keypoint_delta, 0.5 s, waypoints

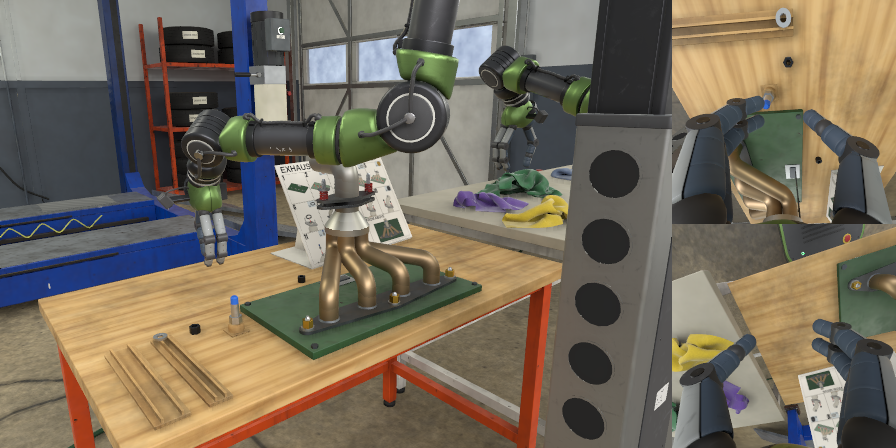R 442 171 1233, 0 100 0, -88 0 -47, 62, tips 0 -40 145, 12 39 146, -12 39 147. L -247 292 913, 1 100 2, -49 -1 87, 43, tips 0 30 145, 12 -29 146, -12 -29 147. Base. Camera 453, 0 25 97, 100 1 0

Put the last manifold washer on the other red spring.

R499500500505500502497500497t500500500i500500500 L409595440487501496510500500t500500500i500500500m500500500
